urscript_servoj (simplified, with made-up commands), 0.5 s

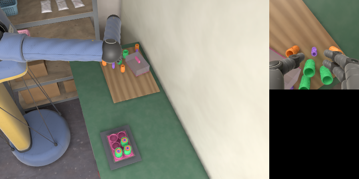R joints 88 24 -108 96 -71 -4 30, 748 -51 968, 0 1 -100, -67 74 1, 50, tips 0 -37 176, 15 36 178, -15 36 178. Torso joints 892. Camera 334 -1280 2363, 26 53 -81, 92 -38 5
servoj([1.5395, 0.4109, -1.8927, 1.6789, -1.2379, -0.0640, 0.5248])
rq_move(171)
set_thumb([0.000, -0.037, 0.176])
set_index([0.015, 0.036, 0.178])
set_middle([-0.015, 0.036, 0.178])
set_torso([0.892])

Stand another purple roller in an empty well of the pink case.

servoj([1.5004, 0.4034, -1.9057, 1.6458, -1.2099, -0.0912, 0.4994])
rq_move(196)
set_thumb([0.000, -0.029, 0.176])
set_index([0.015, 0.028, 0.178])
set_middle([-0.015, 0.028, 0.178])
